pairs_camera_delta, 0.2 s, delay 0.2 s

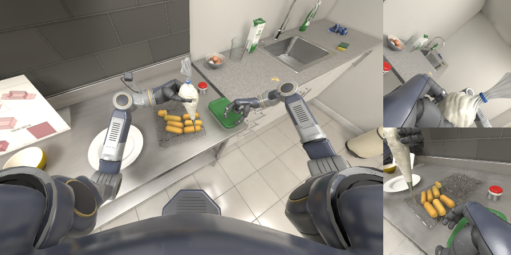R 189 -40 618, -45 79 41, -71 -60 37, 40, tips 15 19 125, 23 74 125, 6 74 125, -10 41 66, -21 39 60. L -1 -121 469, 93 32 -20, -37 79 -49, 15, tips 14 -19 125, 24 -49 125, 7 -49 126, -10 -41 60, -21 -41 54. Base. Head 0 58. Camera 639, 0 -53 -85

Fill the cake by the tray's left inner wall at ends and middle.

R: position x=-3 y=+1 z=-3 rotation rx=+0.1 ry=+0.0 rz=-0.1 grip=+1 thumb thumb_x=+0 thumb_y=+0 thumb_z=+0 index index_x=+0 index_y=+0 index_z=+0 middle middle_x=+0 middle_y=+0 middle_z=+0 ring ring_x=+0 ring_y=+0 ring_z=+0 little little_x=+1 little_y=+0 little_z=-1 | L: position x=-3 y=+2 z=-3 rotation rx=+0.1 ry=+0.1 rz=+0.0 grip=-14 thumb thumb_x=+2 thumb_y=-12 thumb_z=-1 index index_x=-1 index_y=+4 index_z=-2 middle middle_x=-1 middle_y=+5 middle_z=-2 ring ring_x=+0 ring_y=+1 ring_z=+0 little little_x=+0 little_y=+0 little_z=+0 | base forward=-3 left=+7 turn_left=+0.6
